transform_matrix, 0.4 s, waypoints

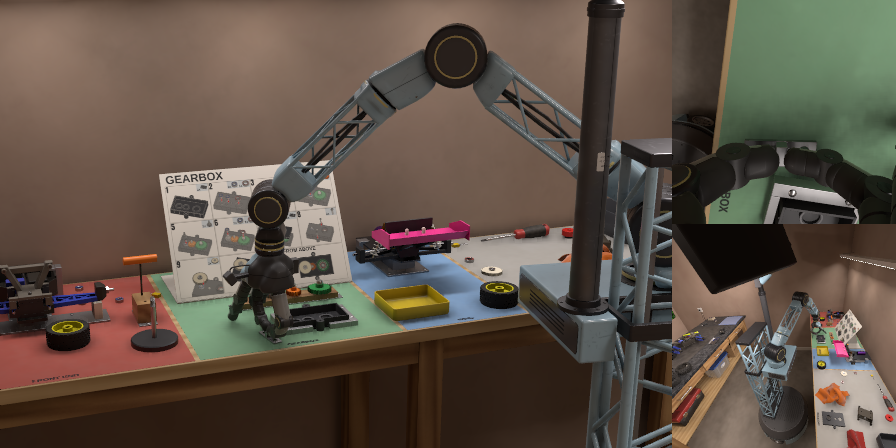R 311 717 894, 4 2 -100, 94 34 5, 3, tips 0 -16 158, 30 109 170, 0 10 159, -30 118 163. Base. Camera -1637 955 1720, 94 -18 -29, -19 -98 0
matrix: -0.342 0.939 0.044 0.311 0.940 0.342 0.016 0.717 0.000 0.046 -0.999 0.894; gripper: 0.003; thumb: 0.000 -0.016 0.158; index: 0.030 0.109 0.170; middle: 0.000 0.010 0.159; ring: -0.030 0.118 0.163
base: 0.000 0.000 0.000

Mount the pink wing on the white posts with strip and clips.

matrix: -0.338 0.940 0.047 0.314 0.941 0.337 0.032 0.709 0.014 0.055 -0.998 0.937; gripper: 0.000; thumb: 0.000 -0.014 0.157; index: 0.030 0.110 0.169; middle: 0.000 0.006 0.157
